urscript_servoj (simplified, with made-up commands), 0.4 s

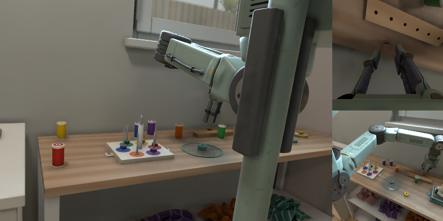R joints -9 103 96 86 90 87 83, 756 -294 54, 22 9 -97, -35 94 1, 34. Torso joints 618. Base. Camera -125 406 280, 87 -47 -18, -46 -88 9
servoj([-0.1655, 1.8055, 1.6798, 1.5043, 1.5667, 1.5122, 1.4543])
rq_move(183)
set_torso([0.618])
set_base([0.000, 0.000, 0.0000])

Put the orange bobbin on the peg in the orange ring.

servoj([-0.1649, 1.7994, 1.6860, 1.5066, 1.5781, 1.4998, 1.4509])
